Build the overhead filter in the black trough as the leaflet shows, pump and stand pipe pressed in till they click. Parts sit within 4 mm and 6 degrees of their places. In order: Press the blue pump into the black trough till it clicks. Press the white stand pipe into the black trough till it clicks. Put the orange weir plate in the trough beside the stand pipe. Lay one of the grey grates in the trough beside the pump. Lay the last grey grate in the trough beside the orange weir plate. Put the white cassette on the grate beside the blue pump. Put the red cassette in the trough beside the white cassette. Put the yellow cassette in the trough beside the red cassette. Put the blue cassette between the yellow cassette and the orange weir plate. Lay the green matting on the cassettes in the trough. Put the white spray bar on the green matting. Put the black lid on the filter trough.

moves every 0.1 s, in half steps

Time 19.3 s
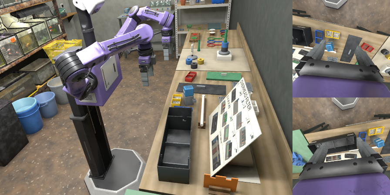C532 R491621476500600500523500597094e427573421 L520626558500600500523500597094e475574629

hold
R500496500 L500496500
R500484500e500484500 L500484500e500484500
R500468500e500468500 L500468500e500466500
R500450500e500452500 L500450500e500452500
R498438501e499446503 L498438501e497444499
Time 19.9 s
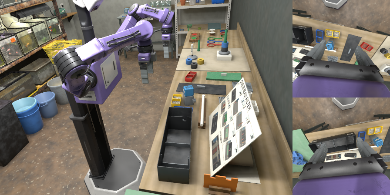C532 R491616476500600500523500597094e427568421 L520622558500600500523500597094e475569629

R498436501e499444503 L498436501e497444499
R500442500e498446501 L500442500e497446499
R500450500e500448500 L500450500e500448500
R500450500e500448500 L500450500e500448500
R500448500e500448500 L500448500e500448500
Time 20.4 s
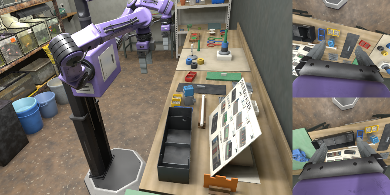C532 R491604476500600500523500597094e427556421 L520609558500600500523500597094e474557628

R500448500e500448500 L500448500e500448500
R500450500e500450500 L500450500e502450499
R500460500e501452497 L500460500e503454501
R500474500e502464495 L500474500e503466503
hold
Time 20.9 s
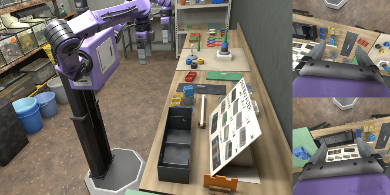C532 R491594476500600500523500597094e427546421 L520599558500600500523500597094e475547629

hold
hold
hold
hold
hold
B504500500
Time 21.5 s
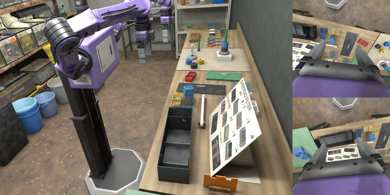C532 R491594476500600500523500597094e428545421 L520599558500600500523500597094e475546629

B516500500
B531500500
B545500501
B554500501
B559500501
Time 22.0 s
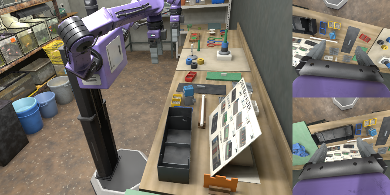C532 R507593472500600500523500597094e445545417 L537599555500600500523500597094e492546625

B559500501
B554500501
L492496501 B545500501
B533500500
B518500500
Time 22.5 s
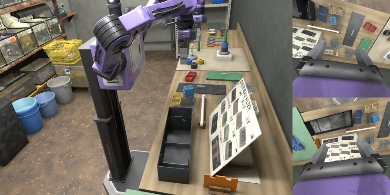C532 R534594466500600500522500597094e470545411 L564599549500600500522500597094e517546619

B505500494
B499500479
B499500460
R494500496 L496498495 B499500447
B500500446
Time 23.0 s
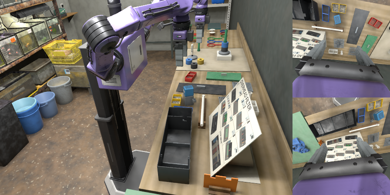C532 R527593459500600500532500595094e460545409 L565598538500600500532500595094e527546612

B500500456
B501500474
R498496507
R500496511 L498498511
hold
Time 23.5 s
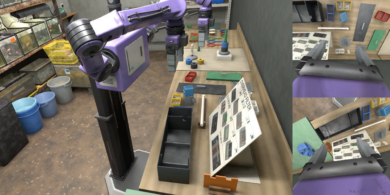C532 R522593451500600500540500592094e450545408 L566599526500600500540500592094e534546604

hold
hold
hold
hold
hold
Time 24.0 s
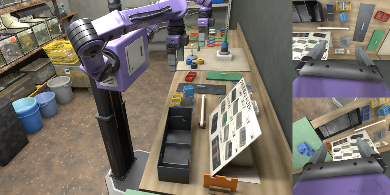C532 R522594451500600500540500592094e450545408 L566599526500600500540500592094e534546604

hold
hold
hold
hold
R495502491500504500500 L496510501500506500500
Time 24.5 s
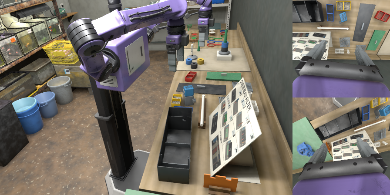C532 R522594451500600500540500592094e450545408 L566599527500600500540500592094e534546604

R491508482500510500500 L493524505500512500496
R485516463500520500500 L486548507500524500500
R479522446500530500500 L479566507500532500500
R472526432500536500500 L475582509500540500500e522546526
R467530425500540500500 L472590510500544500495
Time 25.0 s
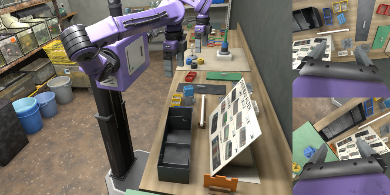C532 R519597443500600500554500584094e445549404 L563609528500600500556500583090e537551608

R466532423500542500500 L472594512500548500500
R468532422498544501500 L473594514500548500497
R467532420498544501500e453554470 L473594514500548500500
R467532420498544501500e455560469 L471594514500546500497
R469530424500542500500 L471594513500546500500
